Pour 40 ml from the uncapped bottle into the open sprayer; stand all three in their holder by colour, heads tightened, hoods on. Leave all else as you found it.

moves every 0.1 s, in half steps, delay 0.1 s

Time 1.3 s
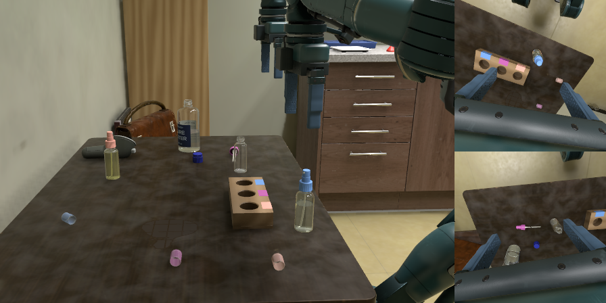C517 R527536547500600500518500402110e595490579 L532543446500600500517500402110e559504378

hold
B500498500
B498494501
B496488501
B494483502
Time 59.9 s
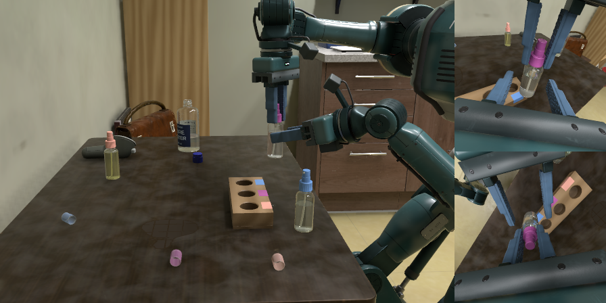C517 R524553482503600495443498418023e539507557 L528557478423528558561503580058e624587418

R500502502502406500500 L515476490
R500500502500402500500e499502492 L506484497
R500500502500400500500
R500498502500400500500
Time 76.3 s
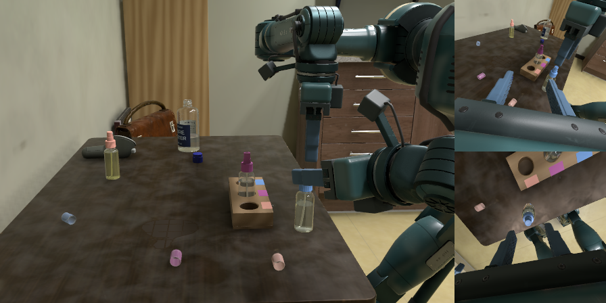C517 R535559441500600500517500599050e526513515 L530552403454528584588503547058e623569351

hold
hold
hold
hold
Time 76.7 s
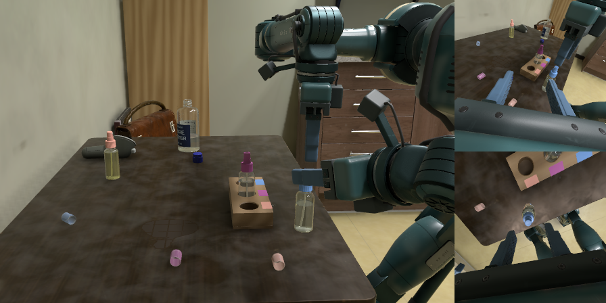C517 R535559441500600500517500599050e526513515 L530552403454528584588503547058e623569351

hold
hold
hold
hold
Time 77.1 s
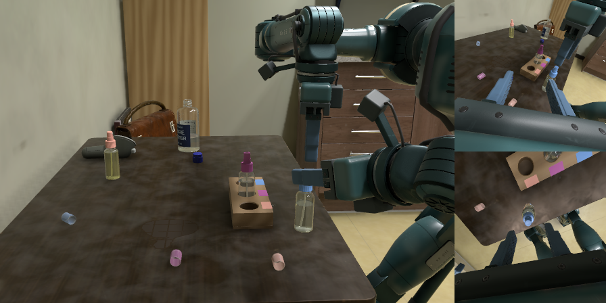C517 R535559441500600500517500599050e526513515 L530552403454528584588503547058e623569351

hold
hold
hold
hold
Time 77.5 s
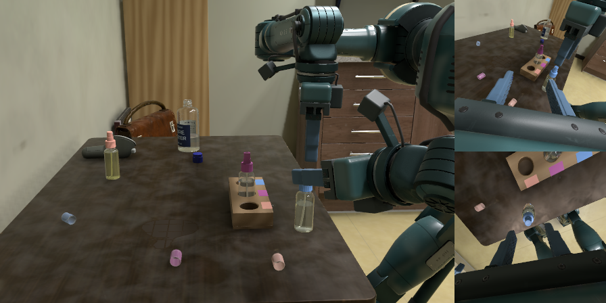C517 R535559441500600500517500599050e526513515 L530552403454528584588503547058e623569351

hold
hold
hold
hold
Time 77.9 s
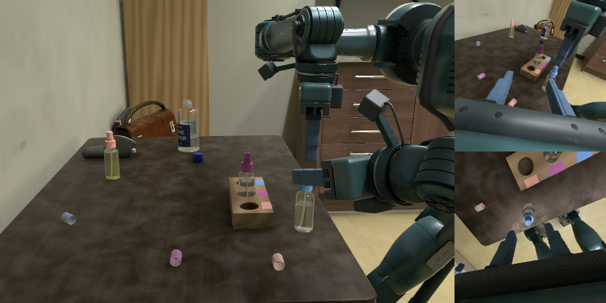C517 R535559441500600500517500599050e526513515 L530552403454528584588503547058e623569351

hold
hold
hold
hold
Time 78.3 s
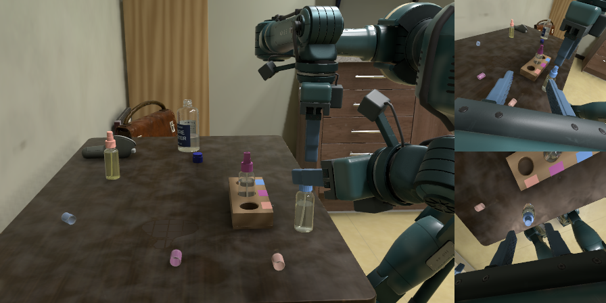C517 R535559441500600500517500599050e526513515 L530552403454528584588503547058e623569351

hold
hold
hold
hold
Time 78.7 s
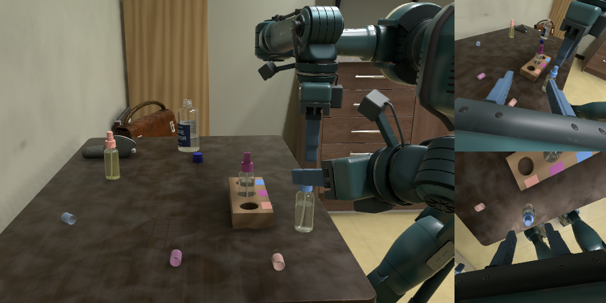C517 R535559441500600500517500599050e526513515 L530552403454528584588503547058e623569351

hold
hold
hold
hold
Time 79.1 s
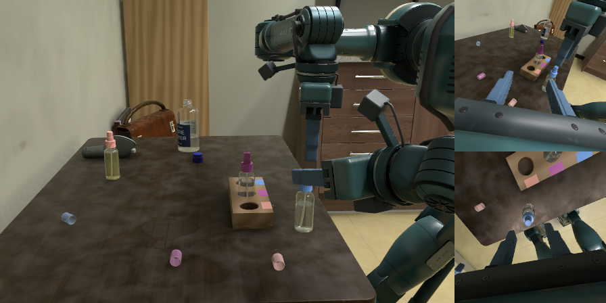C517 R535559441500600500517500599050e526513515 L530552403454528584588503547058e623569351

hold
hold
R500510500
R498522498e500504500
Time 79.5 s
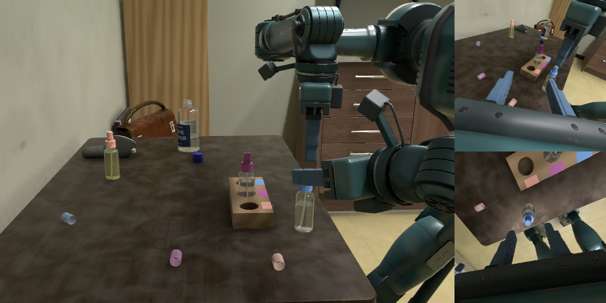C517 R535559441500600500517500599050e526513515 L530552403454528584588503547058e623569351

R495540497500500498500
R493552495
R493558497
R498552498
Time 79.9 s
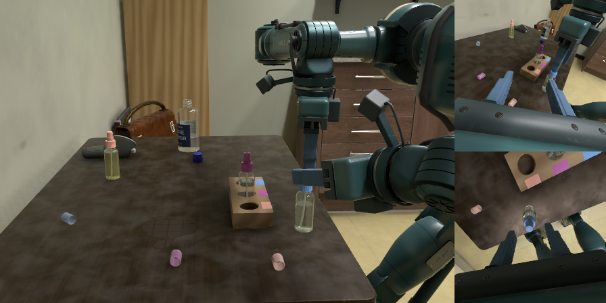C517 R534566441500600500517500599050e526516515 L530552403454528584588503547058e623569351

R500536500
R500522500
hold
hold
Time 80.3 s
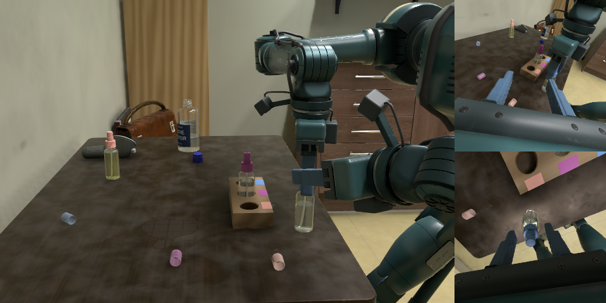C517 R534575441500600500517500599050e526521515 L530552403454528584588503547058e623569351

hold
R500500500500500500464
hold
hold
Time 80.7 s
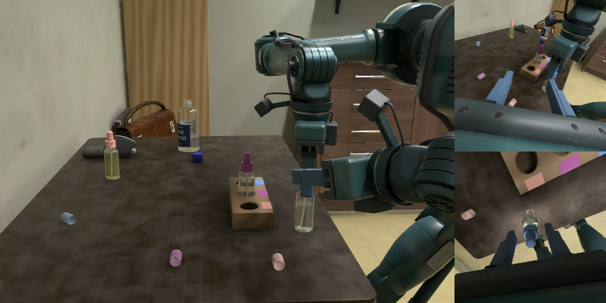C517 R534575441500600500517500599047e526521515 L530552403454528584588503547058e623569351

hold
hold
hold
hold
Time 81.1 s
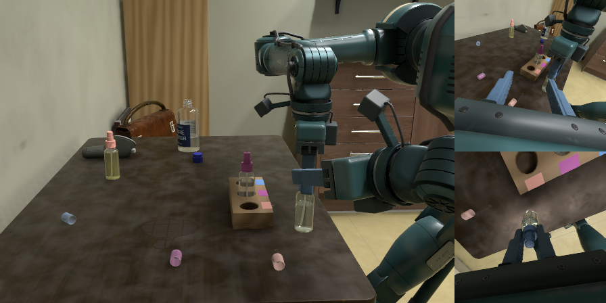C517 R534575441500600500517500599023e526521515 L530552403454528584588503547058e623569351

hold
hold
hold
hold
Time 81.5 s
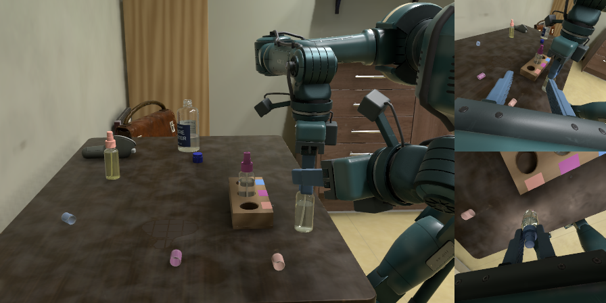C517 R534575441500600500517500599022e526521515 L530552403454528584588503547058e623569351

hold
hold
hold
hold
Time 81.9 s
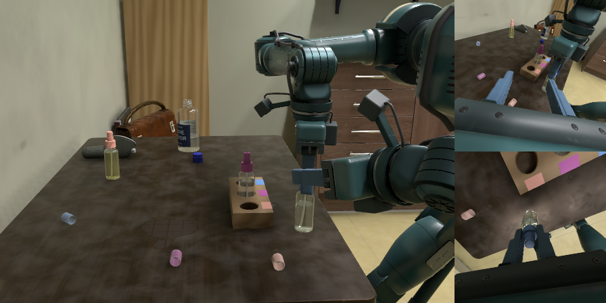C517 R534575441500600500517500599022e526521515 L530552403454528584588503547058e623569351

hold
R500492500
R498480500500498500500
R494464499500494500500
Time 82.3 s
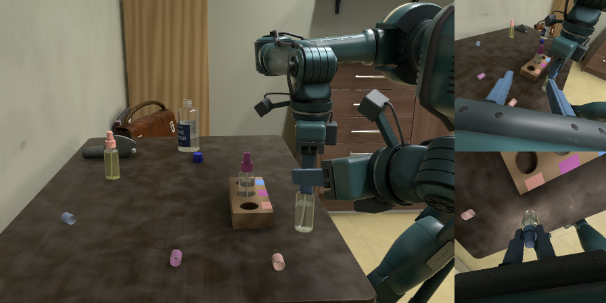C517 R533574441500600500517500599022e526521515 L530552403454528584588503547058e623569351

R486450500500486500500 L500500502
R471436498500470500500 L497502507500498500500
R455430498500454500500 L492504515500494500504
R441434496500438500500 L481508533500486500500
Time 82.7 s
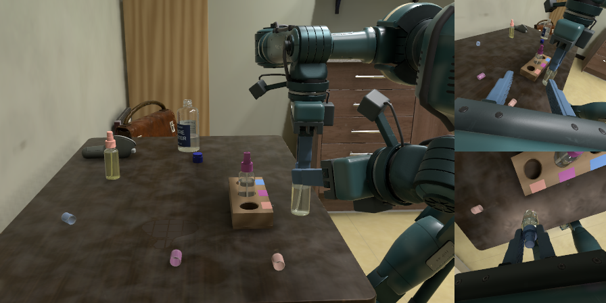C517 R530564440500600500506500600022e526516515 L530552404454528584588503547058e623569351

R431444496500428502500e502462488 L469512553502476498500
R424460495500424502500 L458516575502468498500
R422474495500422502500 L454516586502462500500e477536548
R431492496500430500500 L456514585504462501500
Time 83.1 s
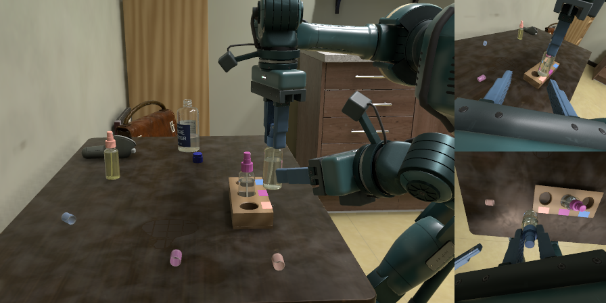C517 R517553440500600500459500591022e526509513 L524555414442528576580501560062e621572354

R445502496500442502500 L461512576504466501500
R465508497500462502500 L470510555502474502500
R479506497500478500500 L479506537502482500500
hold
